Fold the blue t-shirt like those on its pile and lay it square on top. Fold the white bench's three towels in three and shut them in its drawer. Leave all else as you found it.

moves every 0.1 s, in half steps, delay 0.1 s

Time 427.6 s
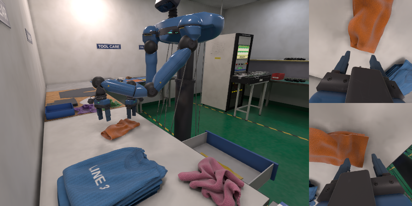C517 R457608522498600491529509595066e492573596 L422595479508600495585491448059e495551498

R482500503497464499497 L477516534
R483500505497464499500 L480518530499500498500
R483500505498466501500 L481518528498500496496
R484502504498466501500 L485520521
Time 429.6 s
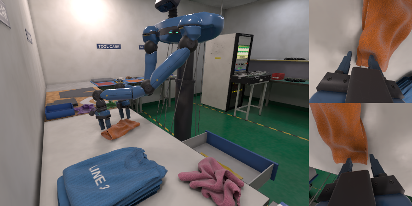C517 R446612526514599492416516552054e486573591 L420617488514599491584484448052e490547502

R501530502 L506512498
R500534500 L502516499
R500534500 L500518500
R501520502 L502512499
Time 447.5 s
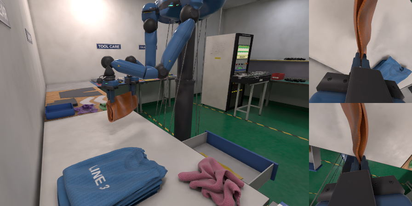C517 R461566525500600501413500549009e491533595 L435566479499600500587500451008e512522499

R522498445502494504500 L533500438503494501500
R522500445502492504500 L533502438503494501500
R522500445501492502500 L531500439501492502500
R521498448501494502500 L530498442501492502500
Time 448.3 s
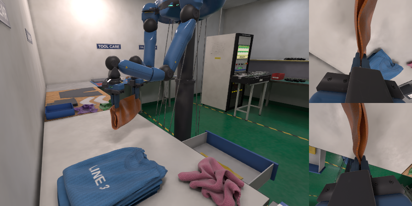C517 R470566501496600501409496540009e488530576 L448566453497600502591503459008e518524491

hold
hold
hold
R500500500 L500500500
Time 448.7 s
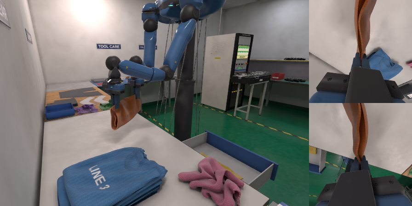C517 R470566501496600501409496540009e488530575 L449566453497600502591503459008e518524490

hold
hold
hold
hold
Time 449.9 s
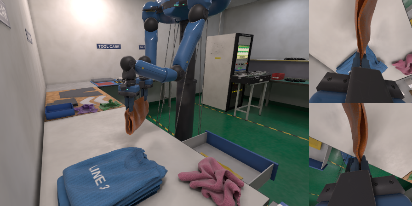C517 R487566489496600501404496526009e493530567 L473566438497600501596503473008e534524486

R501498502 B487515566
B486517571
B484518574
B484518576
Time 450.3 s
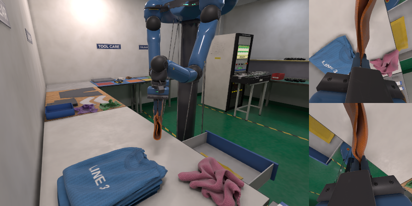C517 R513566478496600500400497505009e502530555 L510566425497600501600503494008e559524485

B484518578
B484518578
B484518577
B484518575
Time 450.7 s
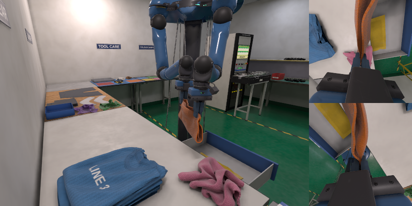C517 R546566472496600499402496481008e517530544 L556566420496600500598504518008e589524490

B485517573
B486516568
B488515562
B489514557
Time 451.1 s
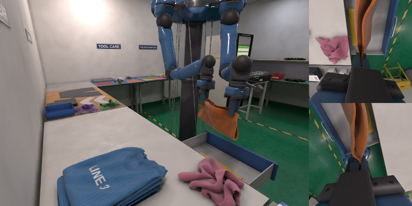C517 R577566474497600498408496460008e532530538 L598566425496600499592504540008e614524501

B490512550
B491510542
B494508533
B496506524
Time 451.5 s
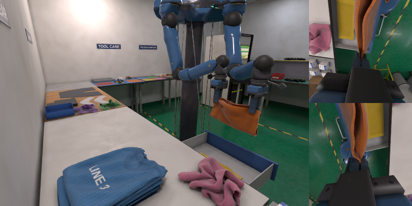C517 R596566478497600498415496447008e543530535 L624566434497600498585504553008e631524511

B497504514
B499501506
hold
hold
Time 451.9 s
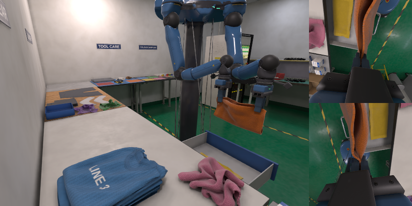C517 R601566480497600498417496444008e547530535 L631566436497600498583504556008e636524515

hold
hold
hold
hold
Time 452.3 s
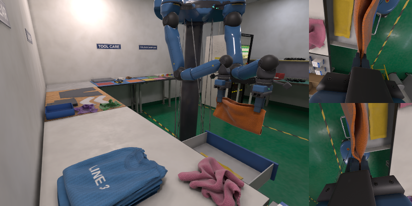C517 R600566480497600498417496444008e547530534 L630566436497600498583503556008e635524515

hold
hold
hold
R500504500 L500504500
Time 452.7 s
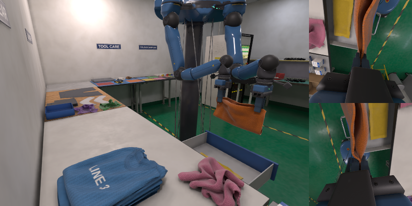C517 R601566480497600498417496444008e547530535 L630566436497600498583504556008e635524515

R500514500e500516500 L500514500e500516500
R501526502e500530500 L501526502e500530500
R500534500e500538500 L501534502e500538500
R500542500e500540500 L500542500e500540500
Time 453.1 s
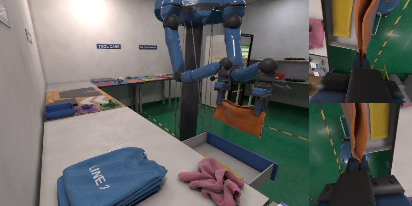C517 R601571480497600498417496444008e547533535 L630571436497600498583504556008e635527515

R500550500e498542501 L500550500e501542502
R500548500e498540501 L500548500e501540502
R500540500e498540501 L500542500e500540500
R498538501e500540500 L500538500e500540500
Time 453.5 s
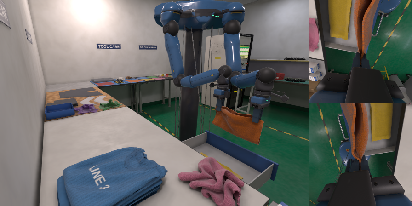C517 R601581480497600498417496444008e547542535 L630581436497600499583503556008e635536516

R501540502e500540500 L500538500e500540500
R501540502e500540500 L498538501e500540500
R500538500e500540500 L498538501e500540500
R500538500e500540500 L500538500e500540500
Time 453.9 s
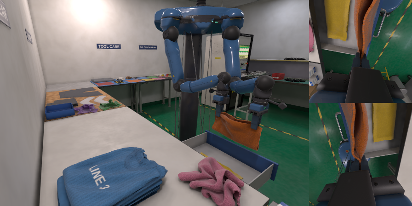C517 R601590480497600498417496444008e547551535 L630590436497600498583503556008e635545516

R500536500e500540500 L500536500e500540500
R500538500e500540500 L500538500e500540500
R500540500e500540500 L500540500e500540500
R500540500e500540500 L500540500e500540500
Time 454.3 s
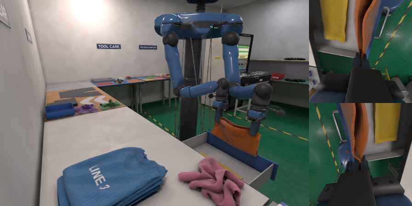C517 R601599480497600498417496444008e547560535 L630599436497600498583504556008e635554515

R500538500e500540500 L500538500e500540500
R500538500e500540500 L500538500e500540500
R500538500e500540500 L500538500e500540500
R500538500e500540500 L500538500e500540500
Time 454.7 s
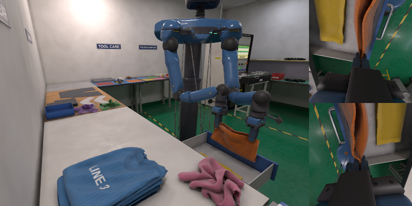C517 R601608480497600498417496444008e547569535 L630608436497600498583503556008e635563515

R498538501e500540500 L501538502e500540500
R499536503e500540500 L501536502e500540500
R501530502e502540499 L500530500e499540498
R500520500e503530497 L500520500e499530498
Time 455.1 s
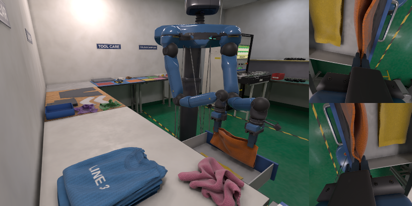C517 R600617480497600498417496444008e547578535 L630617436497600498583503556008e635572515

R500508500e502514499 Le499514498
hold
L498500501
hold
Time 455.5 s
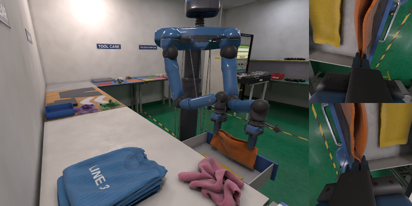C517 R601618480497600498417496444008e547582534 L630618436497600498583504556008e635576515

hold
hold
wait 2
R509504505501500497500 L509504507501500497500
R517508510503500497500 L517508510
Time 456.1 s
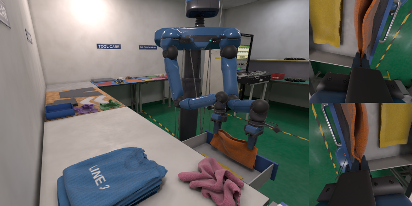C517 R601619480497600498417497444008e547582535 L630619436497600498583503556008e635576515

R517510510503500497500 L517510510503500497500
R514512507503500497500 L514512507502500495500
R508516503502500495500 L505516502502498495500
R500518500502500495500 L500520500503498497500
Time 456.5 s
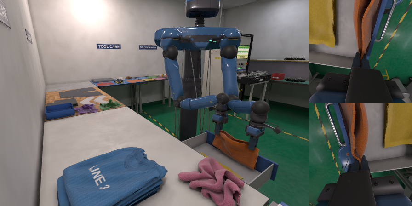C517 R604621482500600500417500445008e548582535 L634621438500600500583500555008e636577517

R497520499502498495500 L497522499503500497500
R497522499504498494500 L497522497502500495500
R491524495504500494500 L491522495504500494500
R485522491506500493500 L485522491504500494500
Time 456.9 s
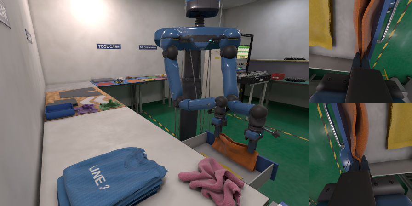C517 R604626481504600502417504444008e546583535 L633626437504600502583496555008e635576516

R482522488505500491500 L482522488503500492500
R479522485505500491500 L479520485505498491500
R477522486504500494500 L477520486506498493500
R479520487504500494500 L479520485504500494500
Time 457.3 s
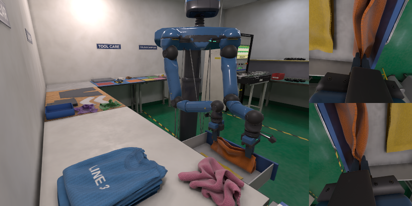C517 R599631478509599506417511445008e543583536 L629631435509599506582489555008e633574511

R479520487504500494500 L479520487502500495500
R479520487504500494500 L481520486502500495500
R481520486502500495500 L481520486502500495500
R481522486504500494500 L479522487505500496500
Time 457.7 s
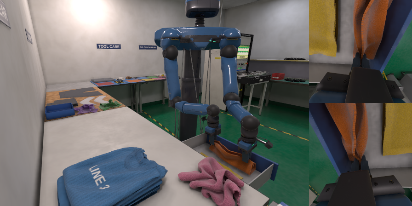C517 R595636475513599508418515446008e541583536 L624636431513599508582485555008e629571506

R479526485 L479524487505500496500
R479528485503500497500 L479528485
R482528488502500495500 L481528486500500496500
R485526489502500495500 L485526489502500495500
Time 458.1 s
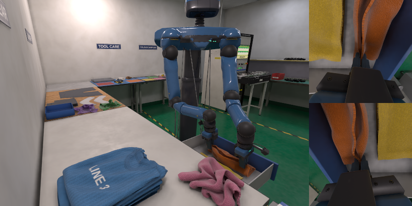C517 R590642472516598511418519446008e540583535 L619642428516598511582481555008e626565499

R489524494 L488522492
R491520495 L491520495
R494518496 L495518498
R497516497 L497516497
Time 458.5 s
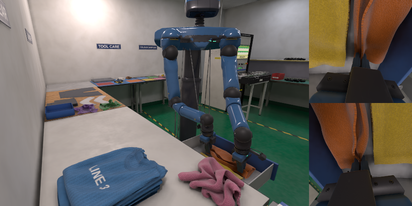C517 R587647471517598511418521446008e539583534 L617647427518598511581479554008e623558492

R497514499 L497514499
R497512499 L497510499
hold
L501506502
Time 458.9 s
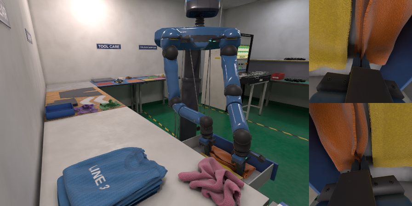C517 R587650470518598511418521446008e539583534 L616649426518598511581479554008e622553488

hold
hold
R497502499498500505510 L497506499496500506508
R497500497493500509516 L495504498494500511516
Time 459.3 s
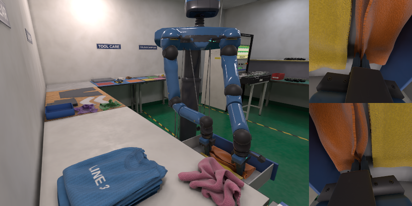C517 R587650470517598511418520446008e539583534 L616650426517598511581480554008e622553487

R496498495493500509500 L496502500492500512500
R494498496494500511512 L495502498492500512523
R494496496491500515500 L494502496490500513500
R494494496491500515507 L491496495489500515515
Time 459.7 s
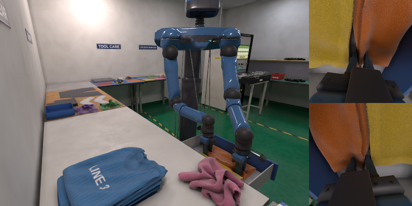C517 R586650469508600505417510445031e540583534 L615650425508600505583490555030e624561494

R493492494491500515500 L492492497489500515500
R493490494488500514507 L494490496491500515507
R491484495491500510500 L493484494493500509500
R489480494496500506507 L491480493496500506507
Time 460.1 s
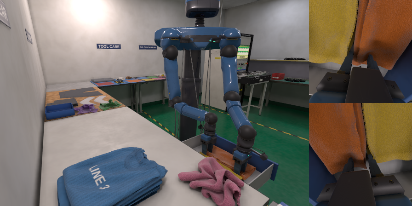C517 R584648468497600498417497445045e540583535 L613648424497600498583503556045e628567501

R491476493497500503500 L490476496498500505500
R493472494499500503503 L492470497497500503503
R497464499 L497464497
R500460500501500502503 L500462500
